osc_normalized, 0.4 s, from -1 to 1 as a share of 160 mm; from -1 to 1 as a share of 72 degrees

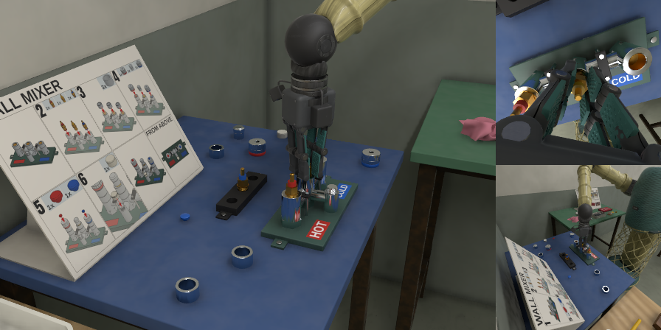R 762 97 944, 0 0 -100, -43 -90 0, 16. Camera 335 876 1390, 52 -73 -45, -82 -58 -1

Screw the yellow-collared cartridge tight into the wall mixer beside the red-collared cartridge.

[0.000, 0.000, -0.002, 0.004, 0.002, -0.150, 1.00]
